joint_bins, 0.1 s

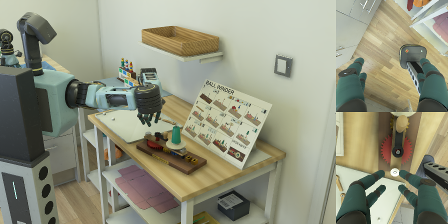R joints 61 107 -58 133 -82 87 47, 310 -387 927, 1 -1 -100, -95 32 -1, 28, tips 19 -22 131, 19 22 131, -19 22 131, -19 -22 131. L joints 79 97 -48 128 -69 113 -54, 302 370 1046, 0 0 -100, 0 -100 0, 112, tips 19 66 131, 19 -66 131, -19 -66 131, -19 66 131. Torso joints 628. Base. Camera -1065 -976 1620, 86 31 -40, 34 -94 0

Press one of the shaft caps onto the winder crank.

128 101 130 123 120 138 131 65 128 128 128 128 128 128 128 128 128 128 128 128 128 128 128 128 128 128 128 255 128 128 128 128 128 128 128 128 128 128 128 128 128 128 128 128
